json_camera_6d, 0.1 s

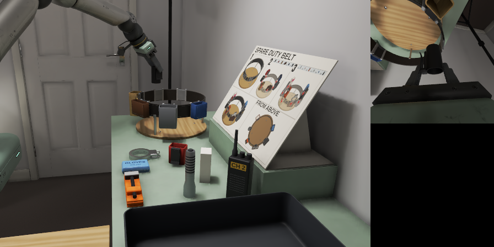R -119 -235 1309, 48 70 53, -50 -29 82, 52. Camera 434, 2 -95 -32
{"arm": {"position": [-0.119, -0.235, 1.309], "rotation": [-0.724, 0.657, -0.212, -0.498, -0.285, 0.819], "gripper": 0.052}}

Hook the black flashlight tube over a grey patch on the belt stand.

{"arm": {"position": [-0.124, -0.244, 1.353], "rotation": [-0.726, 0.658, -0.203, -0.488, -0.283, 0.826], "gripper": 0.042}}
